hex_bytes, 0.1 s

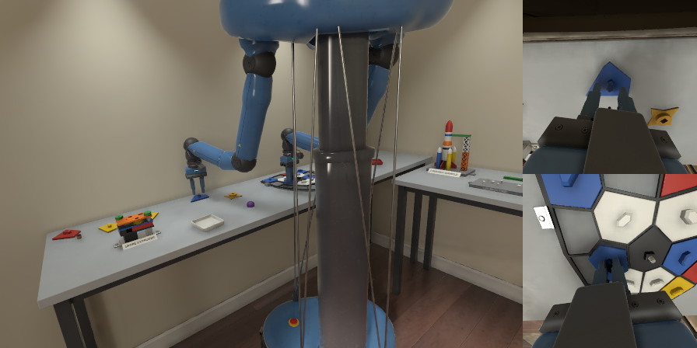R 123 407 1375, 0 100 0, 73 0 68, 12. L -337 405 1264, 0 100 0, 92 0 39, 34. Base. Camera 445, -2 26 96, 100 8 0

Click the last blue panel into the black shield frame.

8058037FD83A828800FFF809803802800800800A47800800800
